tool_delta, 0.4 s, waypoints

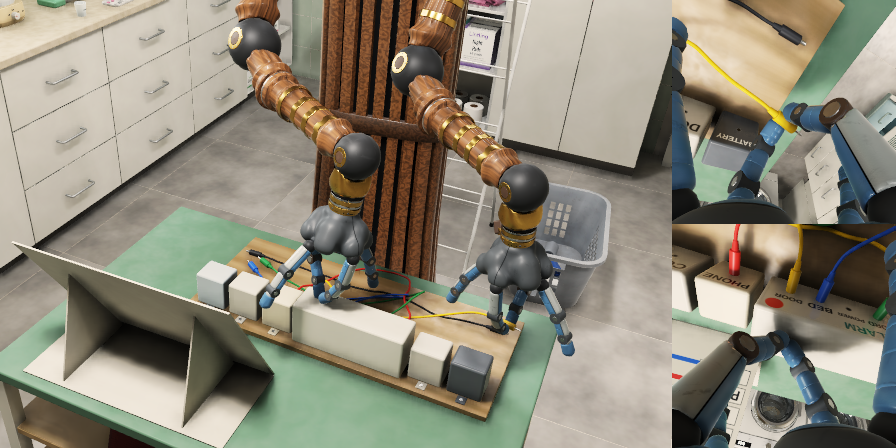R 15 880 1111, -18 98 -11, 56 1 -83, 0, tips 0 -6 179, 125 0 173, 0 9 178, -124 0 173. L 363 899 1066, 6 100 -6, 66 0 75, 6, tips 0 12 178, 122 0 174, 0 -13 178, -122 0 175. Camera 1854, 3 55 84, 100 -5 0

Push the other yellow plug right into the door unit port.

R504501512499500500500t500507497i500500500m500492496r500500500 L528481489505498545494t500474481i495500503m501538470r506500502
